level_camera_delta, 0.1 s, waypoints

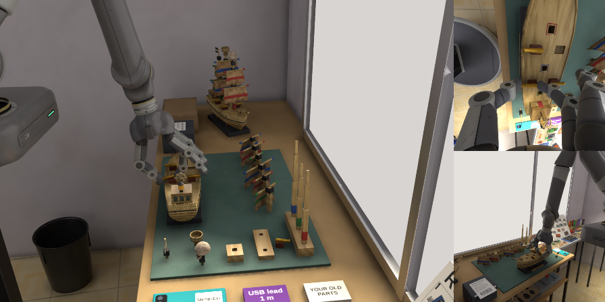R -173 550 1019, 22 97 -7, 97 -21 10, 28, tips 0 -27 176, 30 97 176, 0 25 177, -30 95 176. Base. Camera 668, -1 43 90, 100 3 0

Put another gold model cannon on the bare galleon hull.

R501500499501500500486t500510496i500500500m500483494r500500500 B501500500
